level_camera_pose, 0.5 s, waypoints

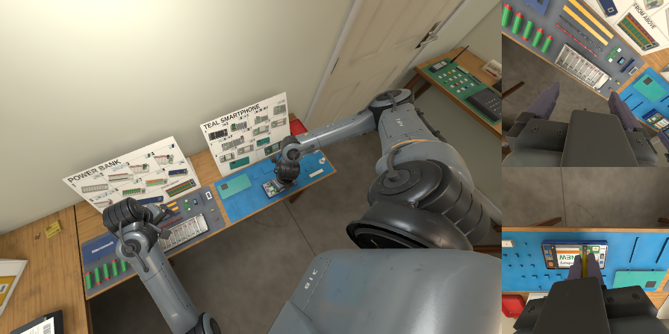R 133 810 260, 0 100 0, -79 0 -61, 13. L -317 681 79, 0 100 0, 62 0 79, 94. Base. Head -52 66. Camera 902, 0 91 41, 100 0 0
R533702315500600500421500439013 L421670270500600500562500579094 B500500500 E500500

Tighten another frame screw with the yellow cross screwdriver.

R533703315500600500514500401008
